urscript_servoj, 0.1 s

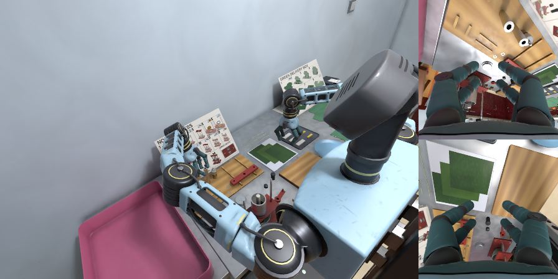R joints 104 68 -106 111 -87 85 30, 443 -299 176, 0 0 -100, -98 -22 0, 46, tips 18 -31 131, 19 31 131, -19 31 131, -19 -31 131. L joints 98 19 -110 50 -55 92 -26, 558 140 190, -28 -20 -94, 60 -80 -1, 31, tips 19 24 131, 19 -23 131, -19 -23 131, -19 23 131. Torso joints 691. Base. Camera -33 374 832, 71 -36 -61, -56 -81 -17
servoj([1.8090, 1.1933, -1.8486, 1.9435, -1.5119, 1.4821, 0.5167]) # right
rq_move(149) # right
set_thumb([0.018, -0.031, 0.131]) # right
set_index([0.019, 0.031, 0.131]) # right
set_middle([-0.019, 0.031, 0.131]) # right
set_ring([-0.019, -0.031, 0.131]) # right
servoj([1.7184, 0.3385, -1.9129, 0.8648, -0.9610, 1.5994, -0.4538]) # left
rq_move(185) # left
set_thumb([0.019, 0.024, 0.131]) # left
set_index([0.019, -0.023, 0.131]) # left
set_middle([-0.019, -0.023, 0.131]) # left
set_ring([-0.019, 0.023, 0.131]) # left
set_torso([0.691])
set_base([0.000, 0.000, 0.0000])

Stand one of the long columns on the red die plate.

set_thumb([0.018, -0.032, 0.130]) # right
set_index([0.019, 0.032, 0.131]) # right
servoj([1.6794, 0.3791, -1.8974, 0.7746, -0.8969, 1.4755, -0.0950]) # left
rq_move(184) # left
set_thumb([0.019, 0.025, 0.131]) # left
set_base([0.000, 0.000, -0.0001])
